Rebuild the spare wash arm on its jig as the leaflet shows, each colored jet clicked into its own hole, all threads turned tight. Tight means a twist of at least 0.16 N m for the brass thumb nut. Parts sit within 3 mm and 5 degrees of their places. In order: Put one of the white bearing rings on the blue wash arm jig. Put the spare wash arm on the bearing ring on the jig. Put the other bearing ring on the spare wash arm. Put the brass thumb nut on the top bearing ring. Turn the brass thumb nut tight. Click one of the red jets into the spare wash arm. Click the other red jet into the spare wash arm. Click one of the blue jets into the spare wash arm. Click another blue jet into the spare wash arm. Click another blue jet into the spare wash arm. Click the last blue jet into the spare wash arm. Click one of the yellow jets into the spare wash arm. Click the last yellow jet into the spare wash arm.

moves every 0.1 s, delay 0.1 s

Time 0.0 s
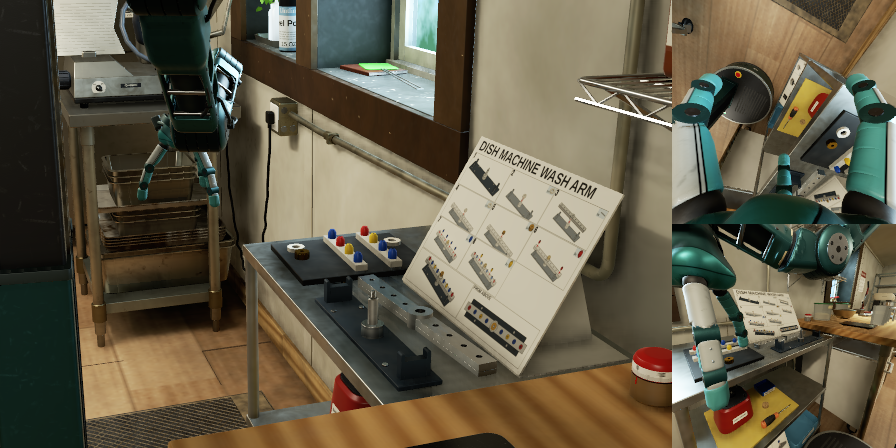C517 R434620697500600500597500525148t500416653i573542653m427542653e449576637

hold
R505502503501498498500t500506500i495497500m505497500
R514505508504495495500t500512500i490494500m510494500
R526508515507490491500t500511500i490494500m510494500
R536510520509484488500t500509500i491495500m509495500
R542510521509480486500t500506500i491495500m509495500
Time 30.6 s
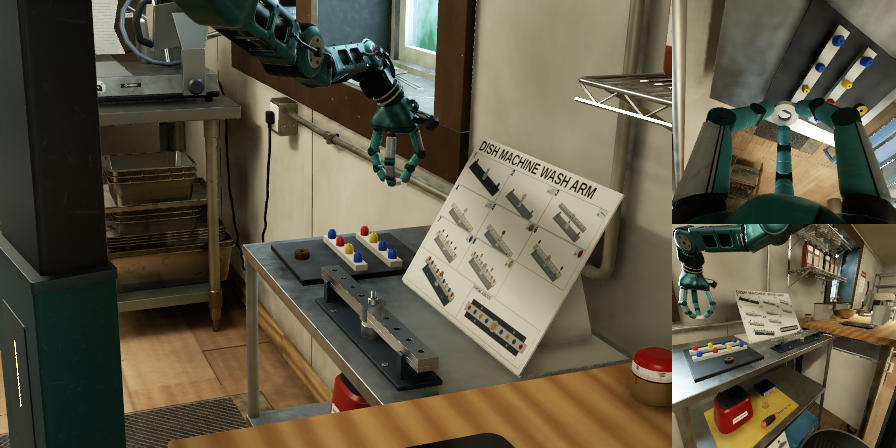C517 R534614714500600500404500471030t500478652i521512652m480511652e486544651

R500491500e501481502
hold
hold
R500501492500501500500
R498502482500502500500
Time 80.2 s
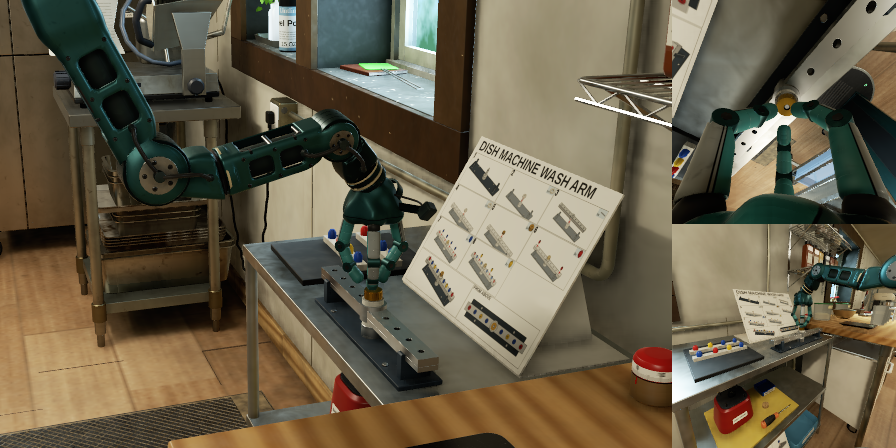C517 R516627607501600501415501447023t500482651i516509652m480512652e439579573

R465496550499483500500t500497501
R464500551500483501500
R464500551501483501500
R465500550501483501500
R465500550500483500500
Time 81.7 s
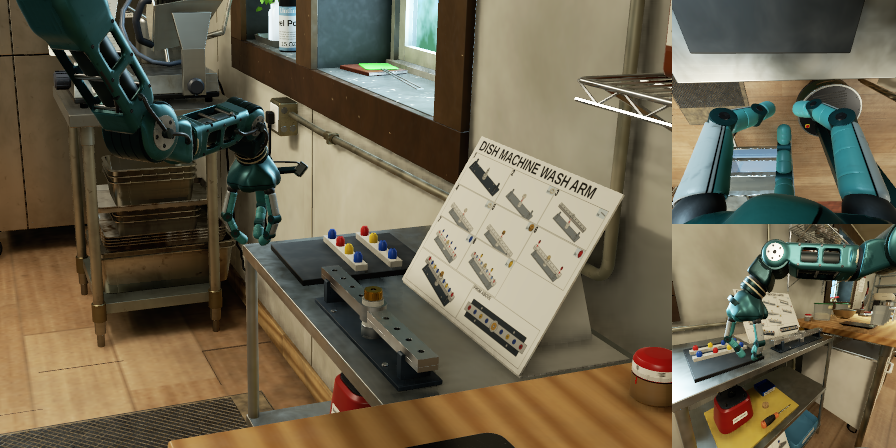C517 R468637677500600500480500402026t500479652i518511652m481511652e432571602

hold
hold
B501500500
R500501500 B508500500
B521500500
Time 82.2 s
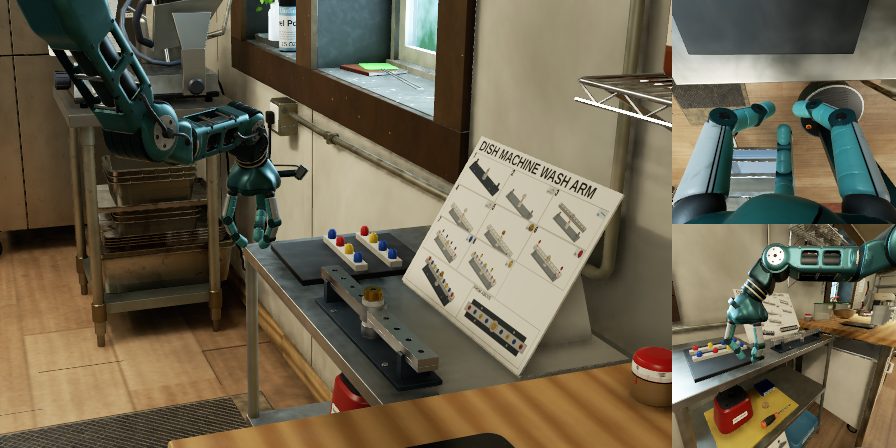C517 R468637677501600501480501402026t500479652i518511652m481511652e433571602

B535500500
B547500500
R505503503 B555500500
B558500500
B557500500
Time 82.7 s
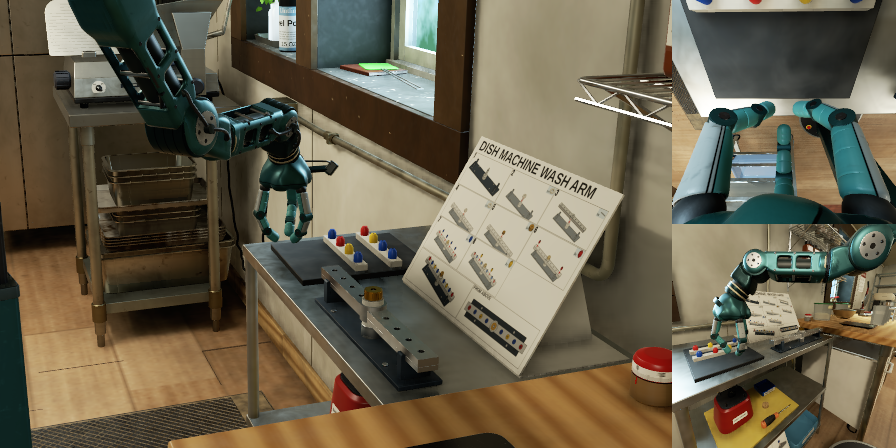C517 R488637689500600501480501402026t500479652i518511652m481511652e455571615

B552500500
R498498498500499500500 B544500500
B531500500
B517500500
hold
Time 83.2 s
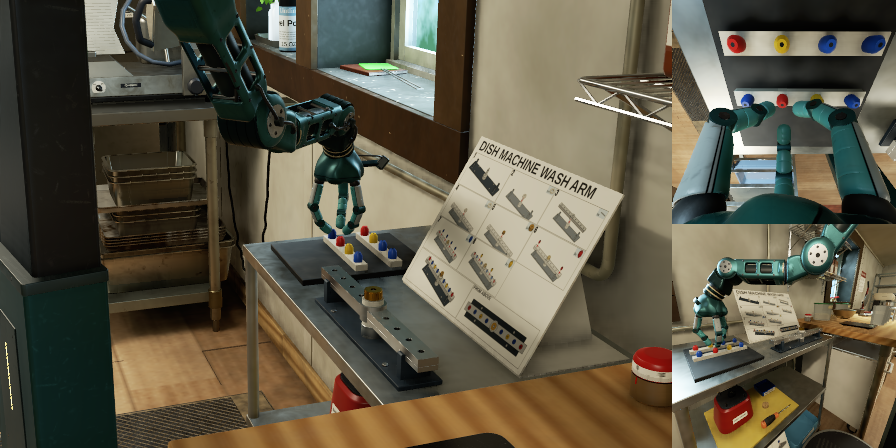C517 R509638701500600500480500402026t500479652i518511652m481511652e473571626

R496497498
hold
hold
hold
hold
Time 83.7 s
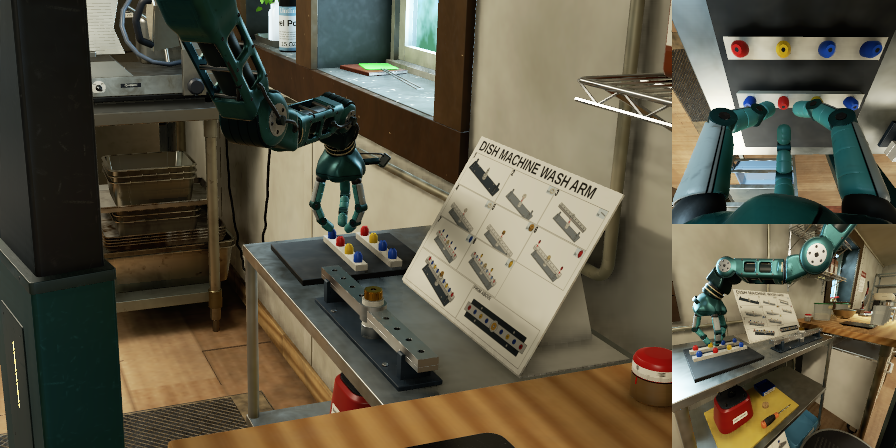C517 R508637701500600501481501402026t500479652i518511652m481511652e473571626

hold
hold
hold
R498506499
R498513499
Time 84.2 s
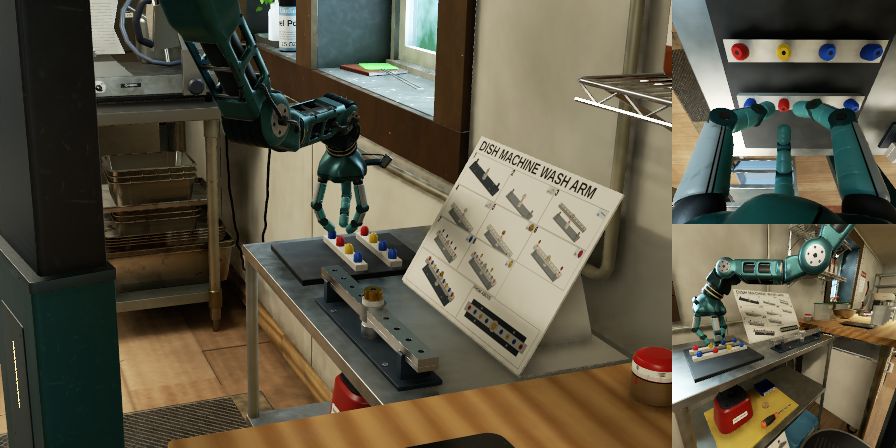C517 R508637701500600501480501402026t500479652i518511652m481511652e473571626

R499516500
R499514500
R499508500
hold
hold
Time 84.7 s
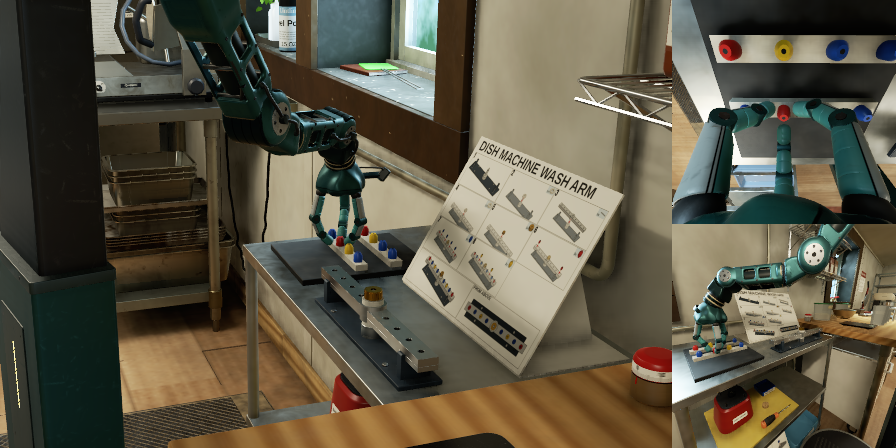C517 R508644701500600501480501402026t500479652i518511652m481511652e473570627

hold
Rt500502500i498499500m502499500
Rt500504500i496498500m504498500
Rt500504500m504497500
Rt500504500i496498500m504497500
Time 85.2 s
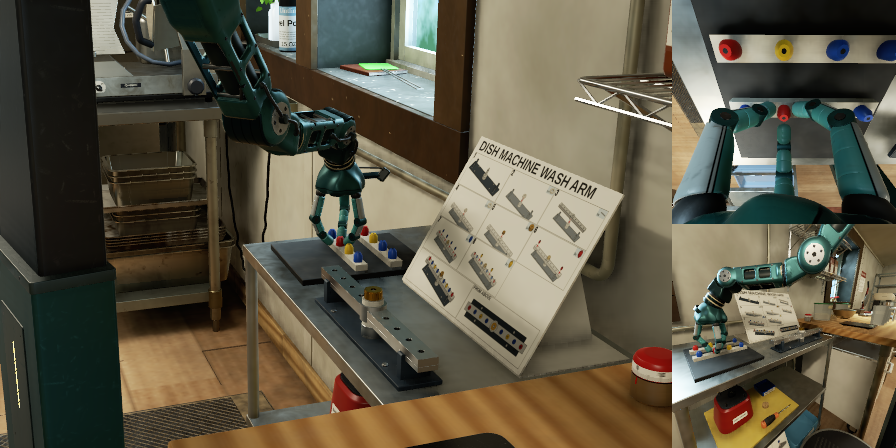C517 R508644701500600501481501402021t500482652i516509652m483510653e473570627

Rt500504500i496498500m505497500
Rt500504500i496498500m505497500
Rt500499500i500500499m505497500
R500499500t500504498i494497497m505497497
R500492499t500513493i484491490m515491490
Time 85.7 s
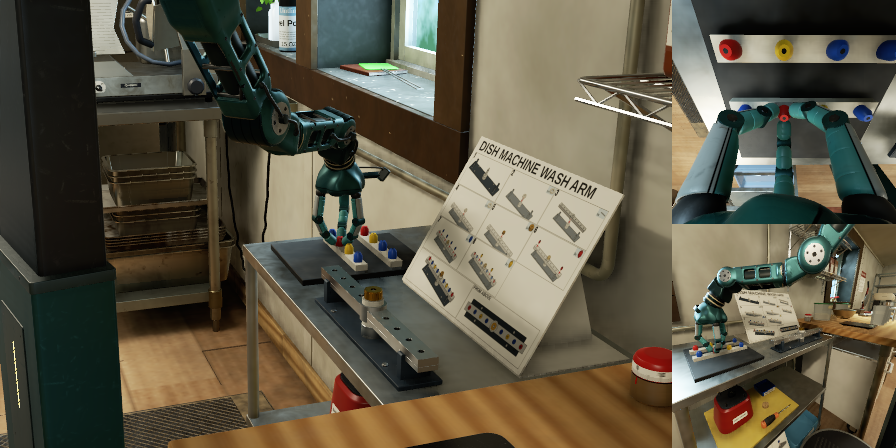C517 R508644701500600501480501402014t500484653i514508653m488507654e473570627

R500483494t500517492i480488488m518489487
R499479476
R498479456500499500500t500517491i479487486m520489486
R497482442t500518490i476486484m522487484
R497486436500498500500t500520488i474485482m524486482
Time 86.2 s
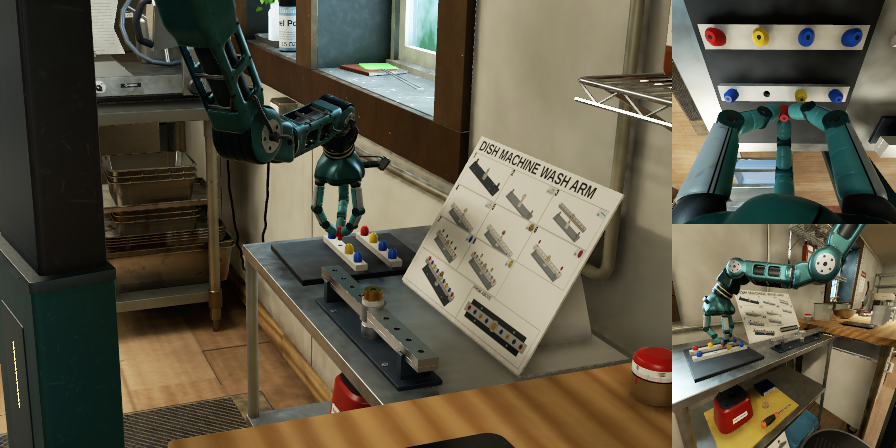C517 R507634688501600501481501402011t500486652i513507652m489506652e467579611

R497489435
R497490436499498501500
R497492438
R498496441498499500500
R498501455498499500500
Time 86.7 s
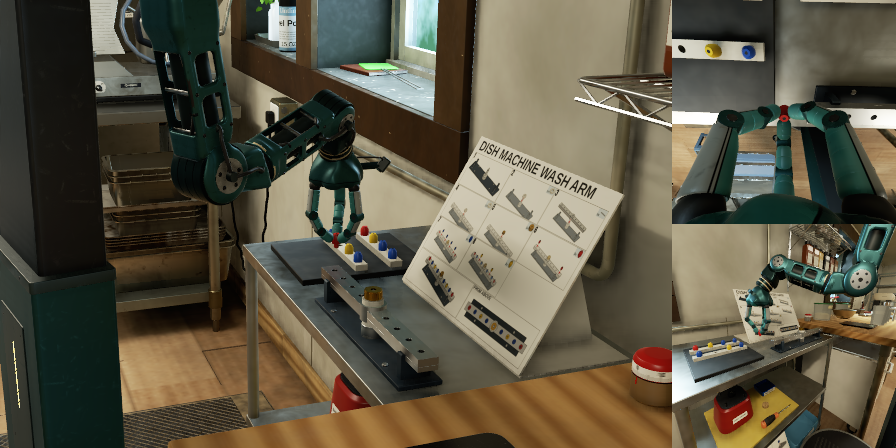C517 R505629653500600502484502401010t500486652i513507652m489506652e454585588

R498505472
R500505487t500518490i477486484m522487484
Rt500514493i482489489m517490489
R500501500i482488489
Ri482488489
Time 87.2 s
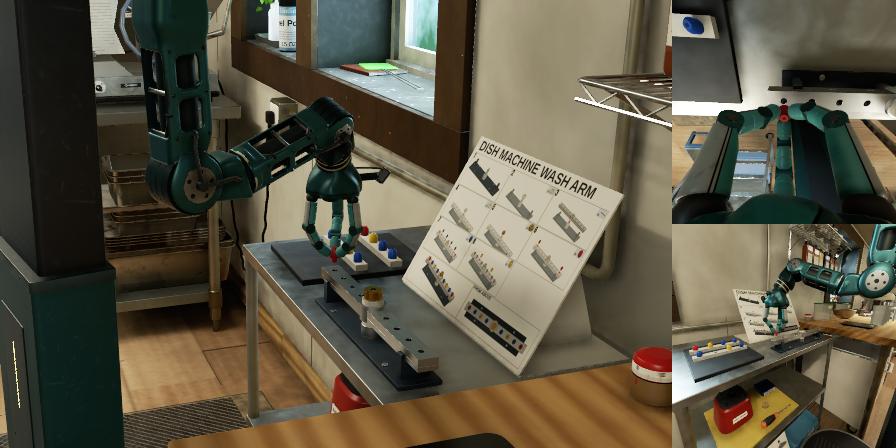C517 R504630642500600501485501401011t500486652i513507652m489506652e450585585

Ri482488489
R500505500
R501511501i482488489
R501514501i482488489
R500515501i482488489
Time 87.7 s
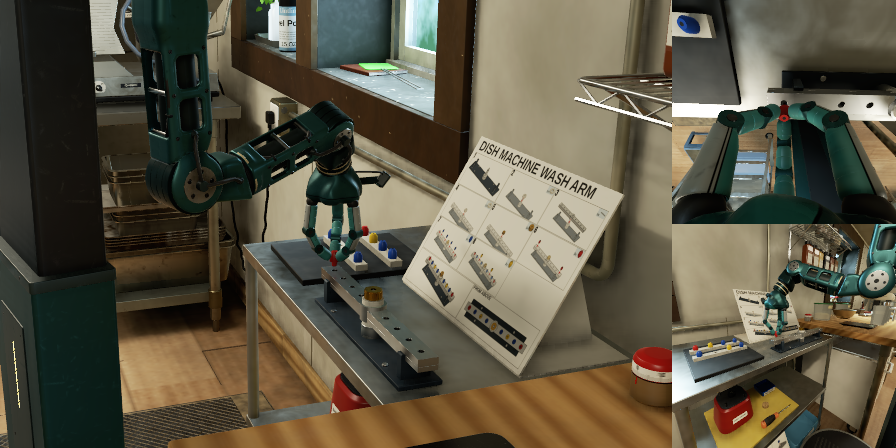C517 R505633643500600500485500401011t500486652i513507652m489506652e450585585

R500515500i482488488
R500513499i482488488
R500512499t500516491i479486486m520489487
R500510500t500518490i476486485m522487485
R500505500t500520488i474485482m524486482
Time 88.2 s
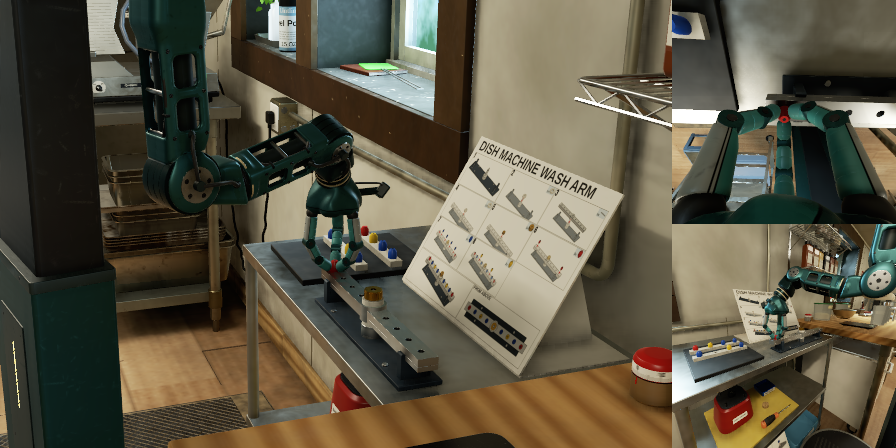C517 R505636643501600501485502401010t500486651i513507651m489506651e450585585

R500498500t500520489
R500496500
R500495500t500518490i476486484m522487484
R500495500t500515492i480488488m518489488
Rt500517491i477487485m521488486
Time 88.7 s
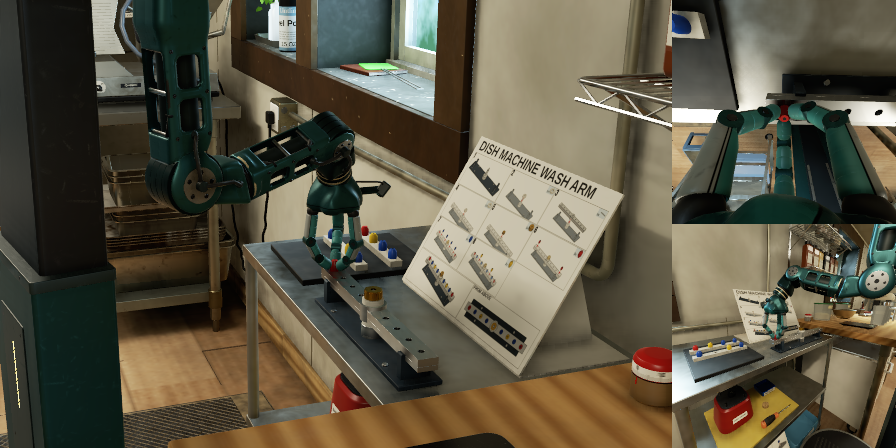C517 R505635643500600500485500401010t500486652i513507652m490506651e450585585

Rt500519489i475486482m523487483
Rt500520488i474485481m524486482
Rt500516491i479488486m520488486
R500497500501499500500t500506497i491495496m508495496
Rt500499500i501500500m499500500
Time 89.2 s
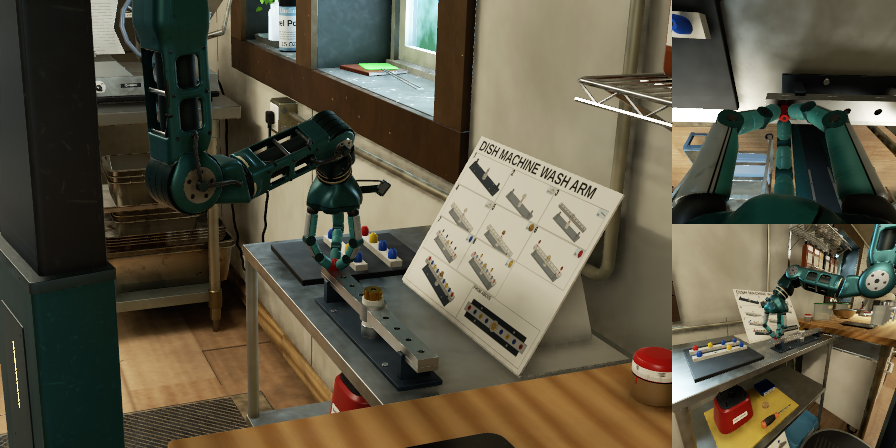C517 R505635643500600500485500401011t500486652i513507652m489506652e450585585

R500490500500500500500t500499500
R500483502t500498500i501501499m499501499
R503478516t500494500i505503500m494504500
R507475533t500495501m493504501
R510477547t500496501
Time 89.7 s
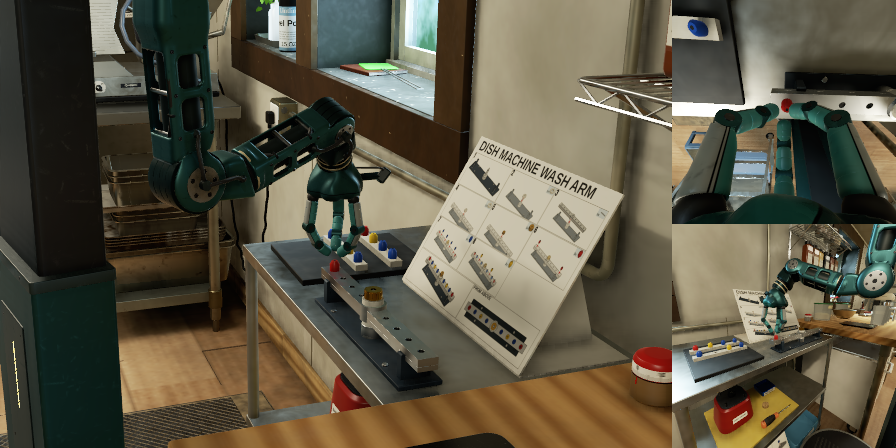C517 R506627648500600501485501401018t500482652i516509652m486508651e456585590

R511481555
R511483558
R511484558t500499500
R511485557
R511485557
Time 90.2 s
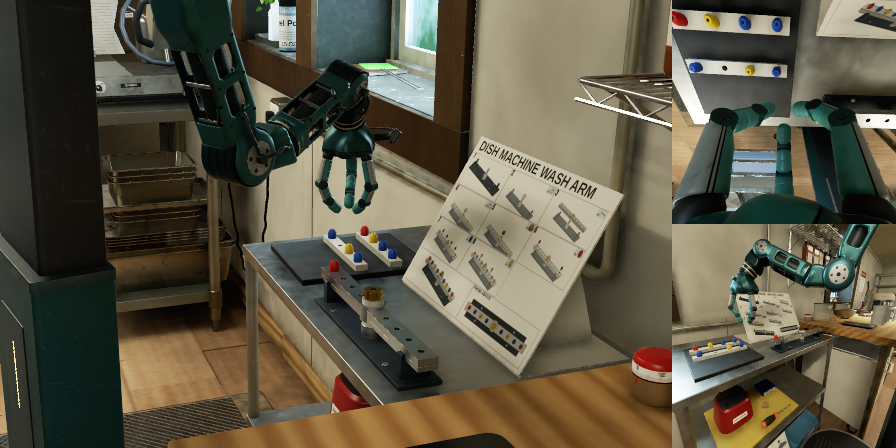C517 R512617678500600500485500401025t500479653i518510652m482510652e472577613

R511485558501499499500
R511485558
R511488555
R511492552501500500500
R508498538
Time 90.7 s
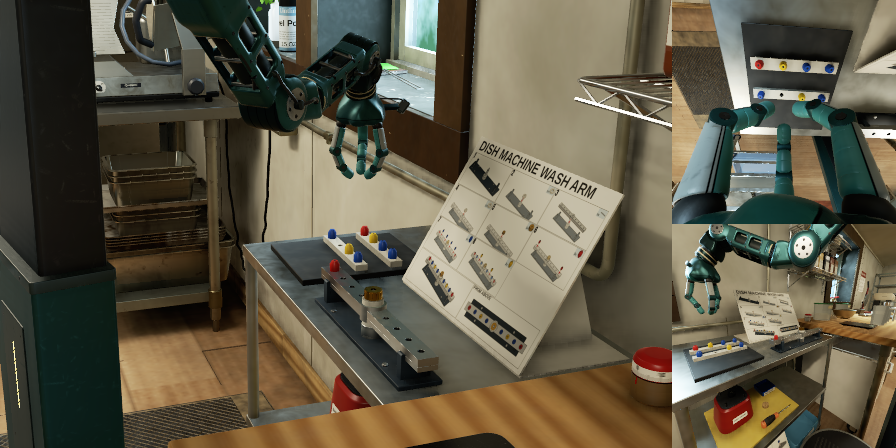C517 R518610709500600500486500401025t500479653i518510652m482510652e482558638

R505502523
R503503510
hold
R500501499
hold
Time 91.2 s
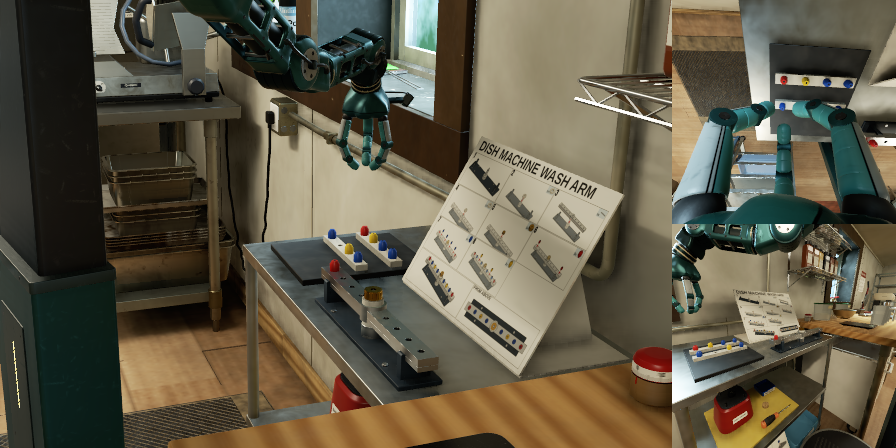C517 R520610718500600500486500401025t500479653i518510652m482510652e484552643

hold
hold
R500502500
R500507499e500507500
R500514499e500515500
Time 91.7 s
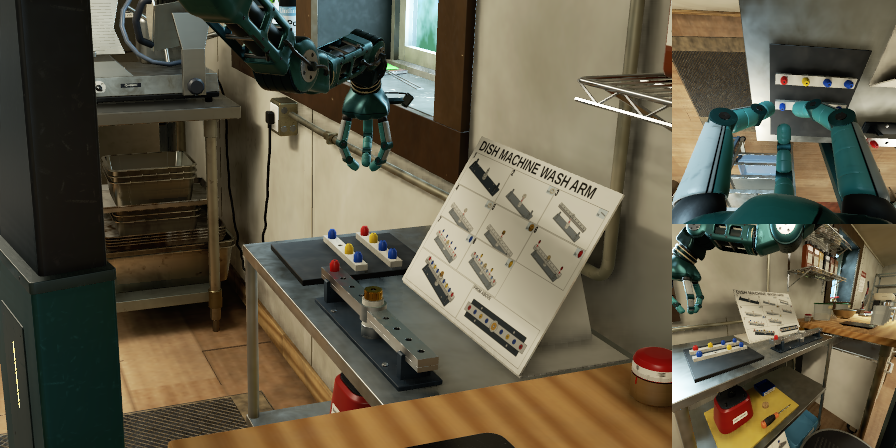C517 R520611718500600501486501401025t500479653i518510652m482510652e484553643

R500521500e500520500
R501525501e500520501
R501525500e500520500
R500521500e500520500
R500518500e500520500
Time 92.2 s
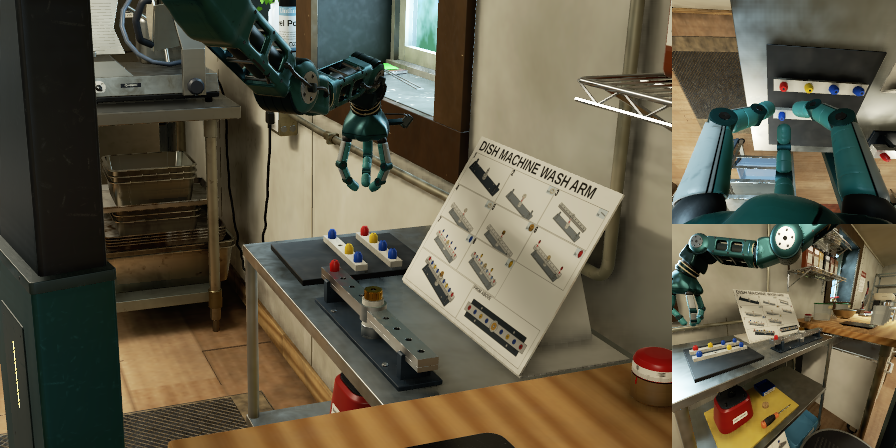C517 R520623718500600501486501401025t500479653i518510652m482510652e484564643

R500518500e500521500
R500521500e500521500
R500522500e500521500
R500518500e500521500
R500512500e500520500
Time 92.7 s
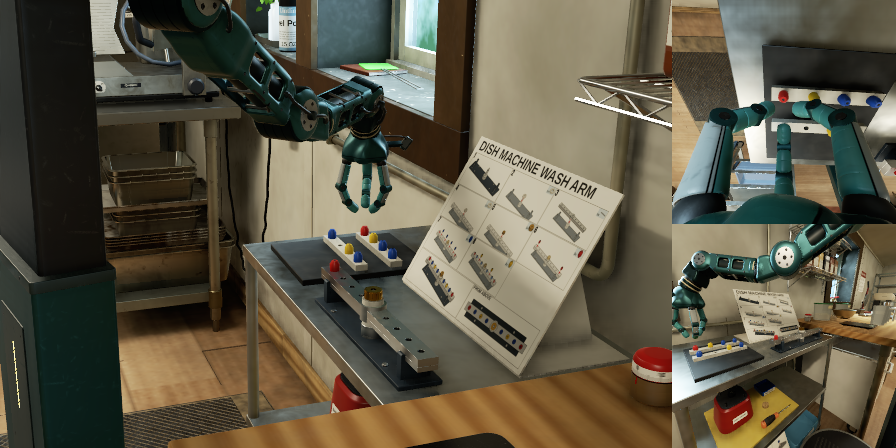C517 R520634718500600501486501401025t500479653i518510652m482510652e484575643

hold
hold
hold
hold
hold
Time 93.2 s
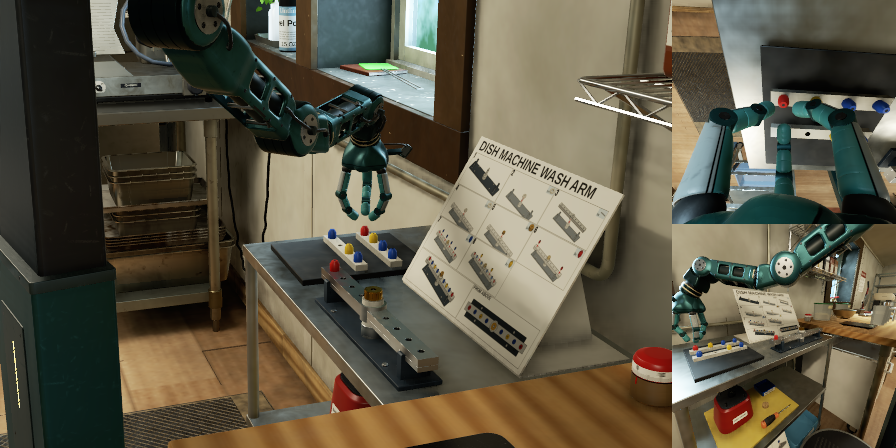C517 R520636718500600501486501401025t500479653i518510652m482510652e484578643

R501508501
R502516501
R502519501
R501517500
R500510500
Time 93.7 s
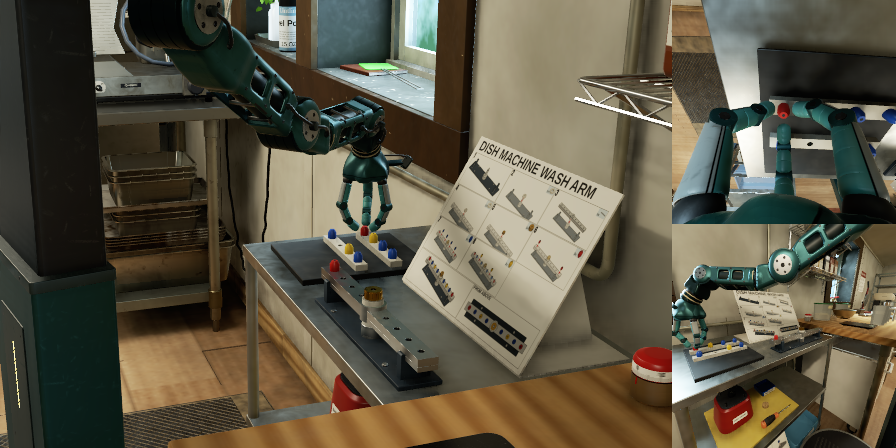C517 R521643719500600500486500401025t500479653i518510652m482510652e485576645

hold
hold
hold
Rt500503500i498499500m502499500
Rt500505500i496498500m504498500
Rt500505500
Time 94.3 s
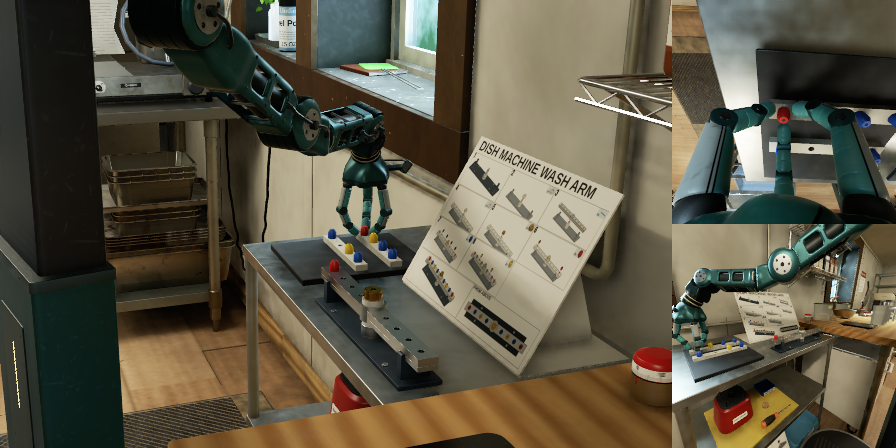C517 R521644719500600501486501401021t500481653i517510652m483510652e485576645

Rt500505500i496498500m504497500
Rt500505500i496498500m504497500
Rt500505500i496498500m504497500
Rt500504498i495497498m505497497
R500501500t500512493i485492491m515491490
Rt500519488i477487483m524486482
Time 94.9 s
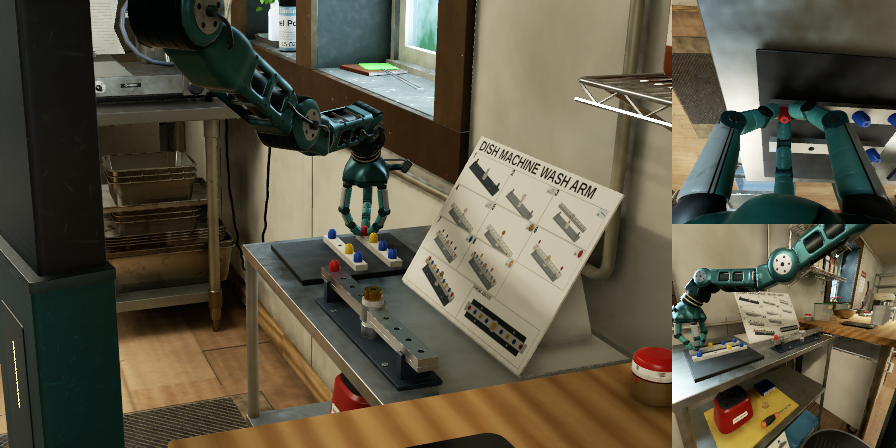C517 R521644719500600501486501401013t500486653i513508653m487508653e485576645

Rt500521487i475486481m526485481
Rt500520488i476486482m525486482
Ri476486483
R500499500
R500495500e500494500
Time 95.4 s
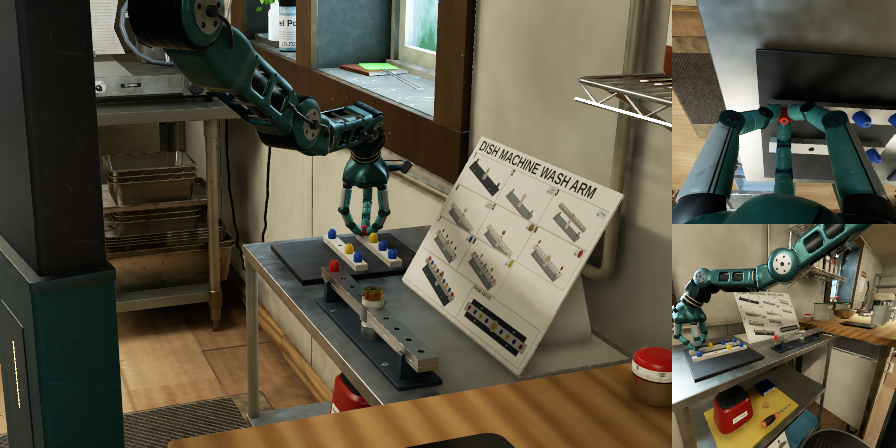C517 R521644719500600501486501401010t500487652i512507651m488507652e485576645

R500487500e500486500
R500480500e500481500
R500477499e500480499
R500480499e500479500
R500488500e500484501
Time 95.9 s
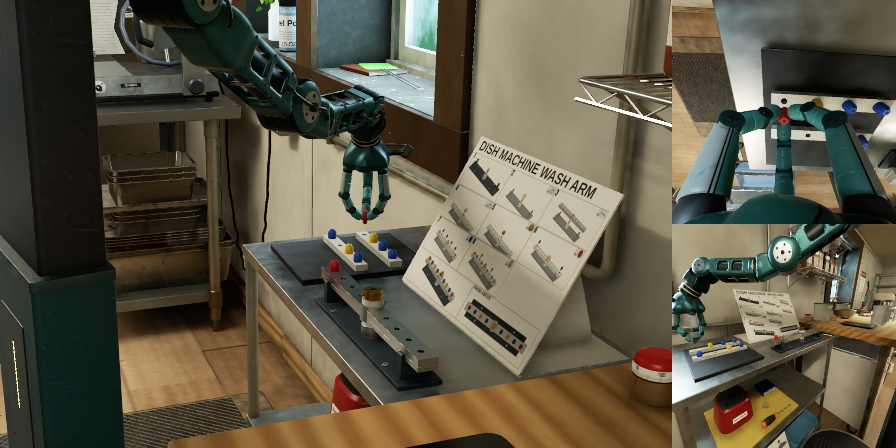C517 R521634719500600501486501401010t500487652i512507651m488507652e485566645

Re500493501
hold
hold
R500499500
hold
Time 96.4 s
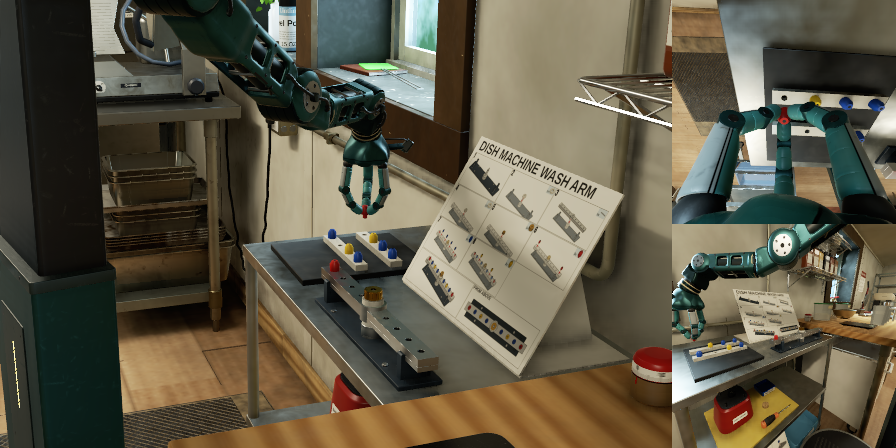C517 R521633719500600501486501401010t500487652i512507651m488507652e485565645

R500498497
R501493491
R502490481500502500500
R504490465500504500500
R505492452500504500500
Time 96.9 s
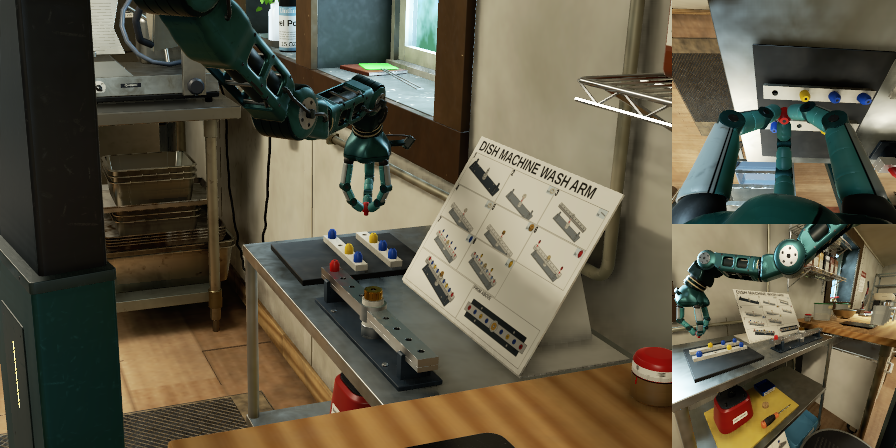C517 R522630710500600501483501401010t500487652i512507651m488507652e483575636

R505495443499505500500
R505498439499505501500
R506500437499505501500
R507501437499506500500
R507501436499506500500
